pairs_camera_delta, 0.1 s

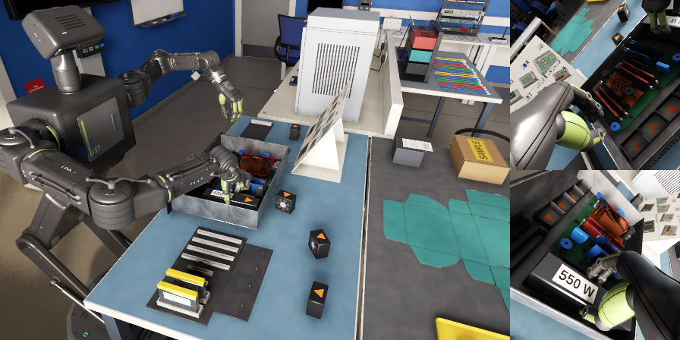R -73 88 1078, -2 86 51, 31 -49 82, 33, tips 18 19 124, 32 67 125, 10 67 125, -10 43 56, -22 42 51. L -97 -206 1299, -2 83 55, -84 -32 44, 13, tips 15 -33 125, 24 -61 125, 7 -61 125, -10 -40 66, -22 -39 60. Base. Camera 745, 3 -83 -56

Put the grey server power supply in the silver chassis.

R: position x=-5 y=+12 z=+6 rotation rx=-0.3 ry=-1.1 rz=+0.1 grip=-15 thumb thumb_x=+5 thumb_y=+60 thumb_z=-34 index index_x=-11 index_y=-27 index_z=-11 middle middle_x=-6 middle_y=-26 middle_z=-14 ring ring_x=+0 ring_y=+0 ring_z=+0 little little_x=+0 little_y=+0 little_z=+0 | L: position x=+0 y=+0 z=+0 thumb thumb_x=+0 thumb_y=+0 thumb_z=+0 index index_x=+0 index_y=+0 index_z=+0 ring ring_x=+0 ring_y=+0 ring_z=-1 little little_x=+0 little_y=+0 little_z=+0 | base forward=+0 left=+0 turn_left=+0.0
